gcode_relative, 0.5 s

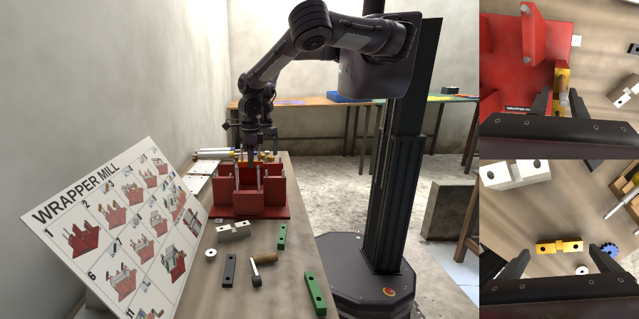R 439 -127 47, 0 0 -100, 76 -65 0, 105. L 498 176 99, 1 0 -100, 0 -100 0, 35. Base. Camera 458 1080 440, 9 -94 -34, -100 -8 -4

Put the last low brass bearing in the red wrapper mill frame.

T1 G91 G1 X-0.5 Y-0.2 Z-28.5
